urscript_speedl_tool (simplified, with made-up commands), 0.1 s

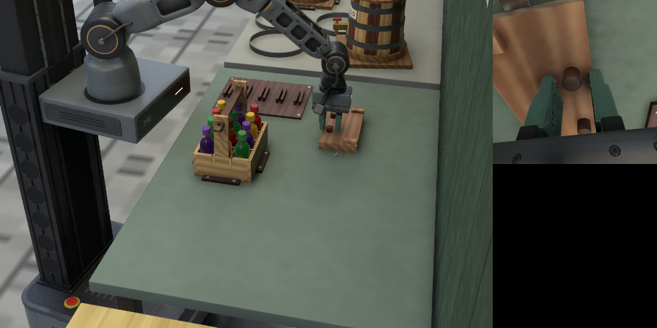R 215 953 1595, 0 100 0, -97 0 24, 29. Base. Camera 993, 0 56 83, 100 1 0

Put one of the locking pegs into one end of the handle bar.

speedl(in_tool([0.000, 0.000, 0.000, 0.00, 0.00, 0.00]), a=5)
rq_move(224)
set_base([0.000, 0.000, 0.00])
